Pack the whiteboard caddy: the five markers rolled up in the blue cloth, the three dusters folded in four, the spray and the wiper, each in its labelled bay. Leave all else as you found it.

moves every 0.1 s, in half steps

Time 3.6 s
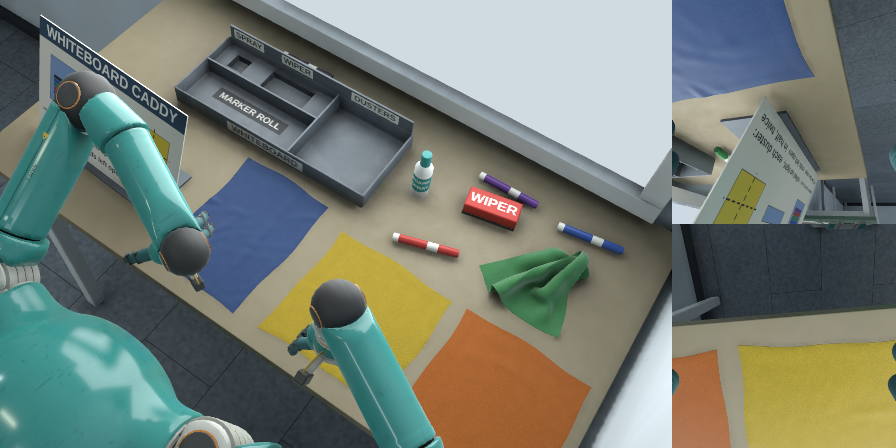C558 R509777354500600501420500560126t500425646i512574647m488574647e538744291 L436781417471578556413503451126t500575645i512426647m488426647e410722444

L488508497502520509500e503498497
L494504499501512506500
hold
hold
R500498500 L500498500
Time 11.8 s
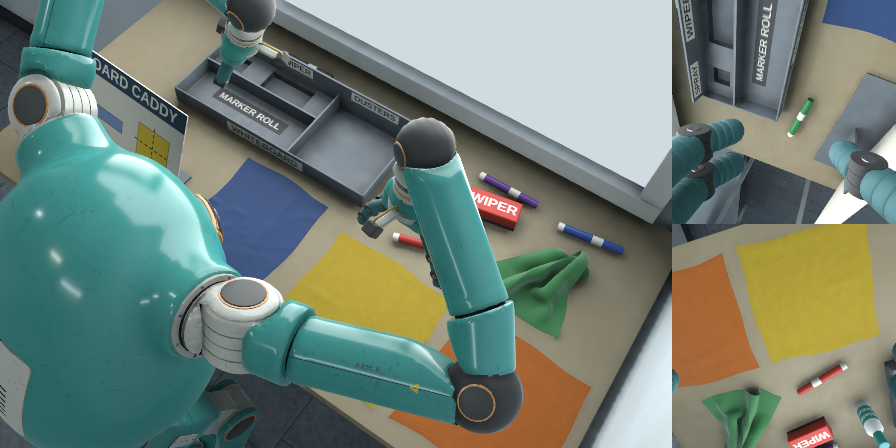C558 R533732386500600501433500575126t500425646i512574647m488574647e551710323 L463738483479590538461528412051t500537646i512468647m488468647e415674503

L483502527498468483500t500498500i500501500m500501500
L482504524498468483500t500489498i500506499m500506499
L482504522496470483500t500500501i500495501m500495501
L482504522496468483500
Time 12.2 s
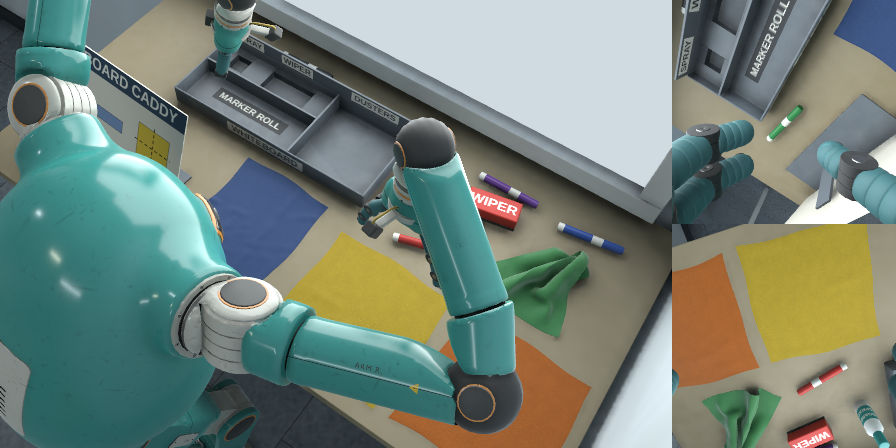C558 R533732386500600501433500575126t500425646i512574647m488574647e551710323 L459739489483593531487529405038t500529644i512474646m488474646e405677506

L480504522498468483500
L478504521498468485500
L478504521498468485500t500501500
L479504519498468485500
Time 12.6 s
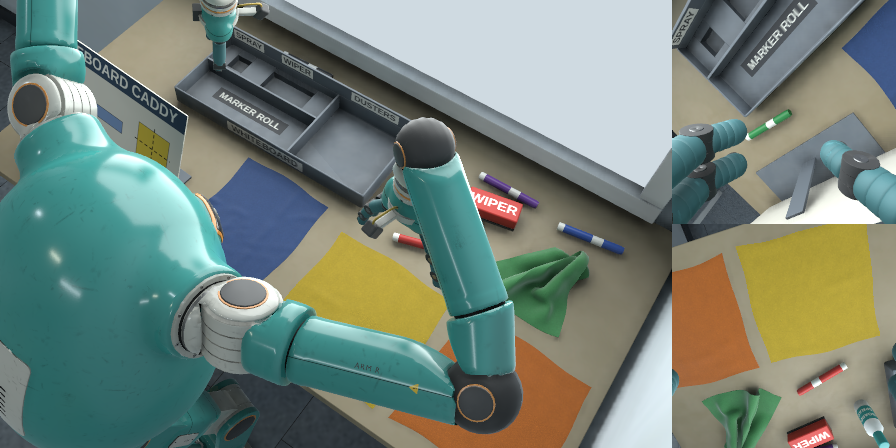C558 R533732386500600501433500575126t500425646i512574647m488574647e551710323 L455740494488596525514527405045t500531645i512469646m488469646e394681509

L477504517497468489500
L477504519498466491500
L477506519499464494500
L475506519497464495500
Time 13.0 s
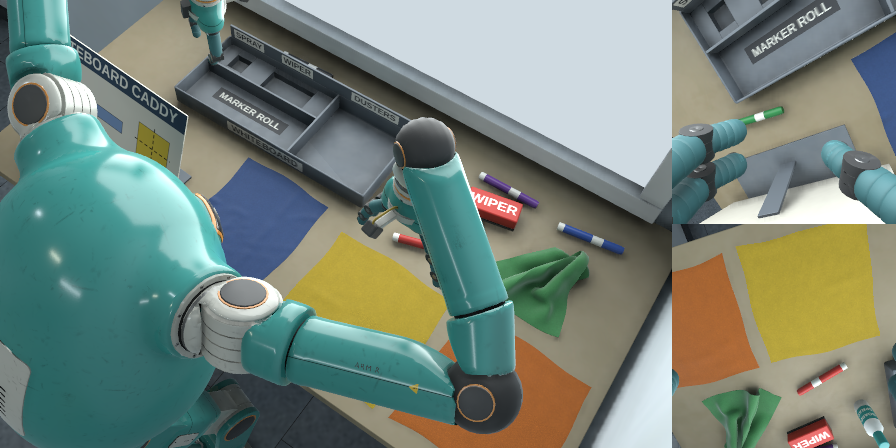C558 R533732386500600501433500575126t500425646i512574647m488574647e551710323 L450741498489597521540523412046t500532645i512469646m488469646e386684509

L474506520497464495500
L474506520498464493500
L474508520498464493500
L474508520499464496500
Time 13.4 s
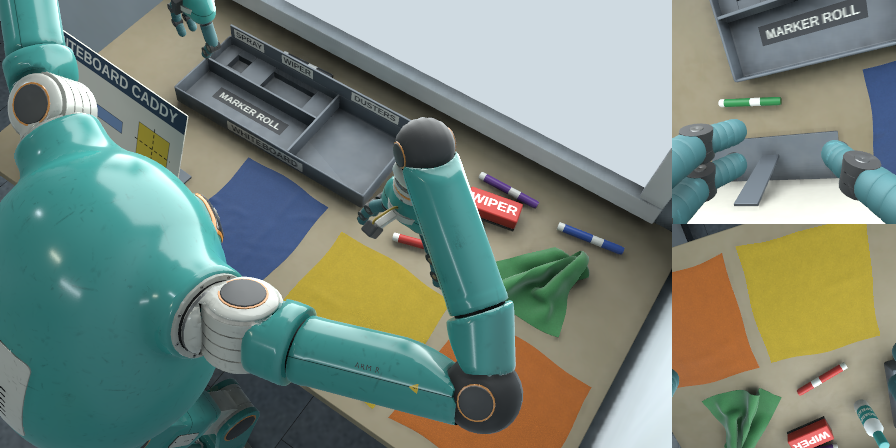C558 R533732386500600501433500575126t500425646i512574647m488574647e551710323 L444743502489598515564519426046t500532645i512469646m488469646e378688510

L474508520499464496500
L472510520498466493500
L472510520498466493500
L472512520498464493500
